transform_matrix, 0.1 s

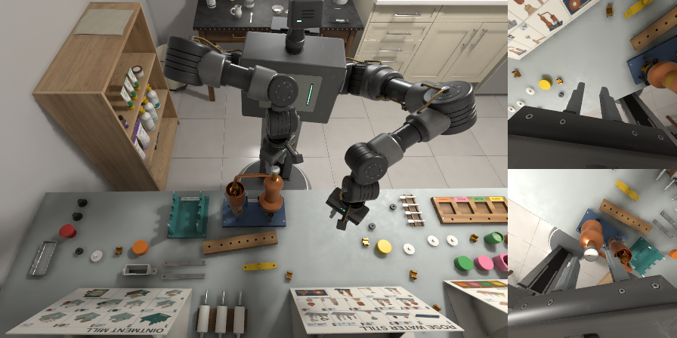R 424 -23 370, 1 0 -100, 81 -58 0, 48. L 541 199 271, 0 0 -100, -57 -82 0, 29. Base. Camera 911 -42 1090, -54 -6 -84, -12 99 1
right matrix: 0.583 0.812 0.006 0.424 0.812 -0.583 0.002 -0.023 0.005 0.004 -1.000 0.370; gripper: 0.048
left matrix: 0.819 -0.573 -0.002 0.541 -0.573 -0.819 -0.002 0.199 -0.001 0.003 -1.000 0.271; gripper: 0.029
base: 0.000 0.000 0.000

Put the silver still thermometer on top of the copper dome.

right matrix: 0.584 0.812 0.006 0.417 0.812 -0.584 0.000 -0.055 0.003 0.005 -1.000 0.401; gripper: 0.063
left matrix: 0.819 -0.573 -0.002 0.540 -0.573 -0.819 -0.001 0.199 -0.001 0.002 -1.000 0.271
